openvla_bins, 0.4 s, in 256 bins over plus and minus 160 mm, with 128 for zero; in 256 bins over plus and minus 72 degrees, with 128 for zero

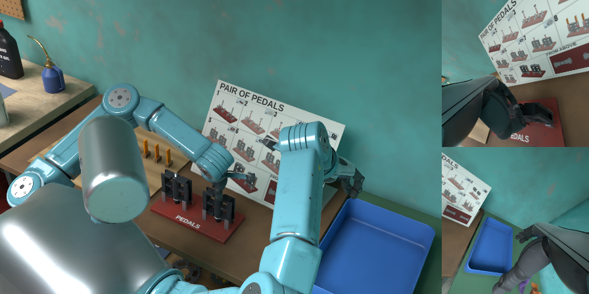R 213 107 1031, -1 80 61, 83 -33 45, 96, tips 15 -12 123, 21 106 124, 4 106 125. L -7 126 1405, -1 80 61, 7 60 -79, 3, tips 18 -33 106, 18 -58 108, 7 -44 71. Base. Camera 1067, 1 -80 -60

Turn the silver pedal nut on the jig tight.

128 128 128 128 128 128 255 128 128 128 128 128 128 128 128 128 129 128 129 127 194 178 0 129 127 127 128 129 127 128 128 125 128 128 128
